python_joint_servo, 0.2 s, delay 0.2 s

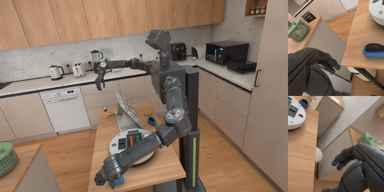R joints 89 70 -81 85 115 -71 -47, 531 -351 1169, 0 0 -100, 50 86 0, 45, tips 13 10 104, 20 68 105, 6 68 105, -8 34 56, -18 33 50. L joints 72 79 -91 72 129 -52 -70, 487 495 1008, 0 0 -100, -71 70 0, 45, tips 12 -10 105, 20 -68 106, 5 -68 105, -9 -34 55, -18 -33 50. Torso joints 845. Base. Camera 345 1050 1661, -11 -91 -41, -98 17 -11
right.servo_j([1.558, 1.217, -1.422, 1.483, 2.014, -1.247, -0.827])
right.gripper.move(0.045)
right.move_thumb(0.013, 0.010, 0.104)
right.move_index(0.020, 0.068, 0.105)
right.move_middle(0.006, 0.068, 0.105)
right.move_ring(-0.008, 0.034, 0.056)
right.move_little(-0.018, 0.033, 0.050)
left.servo_j([1.255, 1.377, -1.582, 1.252, 2.253, -0.915, -1.220])
left.gripper.move(0.045)
left.move_thumb(0.012, -0.010, 0.105)
left.move_index(0.020, -0.068, 0.106)
left.move_middle(0.005, -0.068, 0.105)
left.move_ring(-0.009, -0.034, 0.055)
left.move_little(-0.018, -0.033, 0.050)
torso.move(0.845)
base.move(0.000, 0.000, 0.000)

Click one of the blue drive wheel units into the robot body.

right.servo_j([1.557, 1.217, -1.422, 1.481, 2.015, -1.247, -0.829])
right.move_middle(0.005, 0.068, 0.105)
right.move_little(-0.018, 0.033, 0.049)
left.servo_j([1.247, 1.362, -1.579, 1.256, 2.260, -0.935, -1.264])
left.gripper.move(0.037)
left.move_thumb(0.012, -0.014, 0.105)
left.move_index(0.020, -0.063, 0.106)
left.move_middle(0.005, -0.063, 0.105)
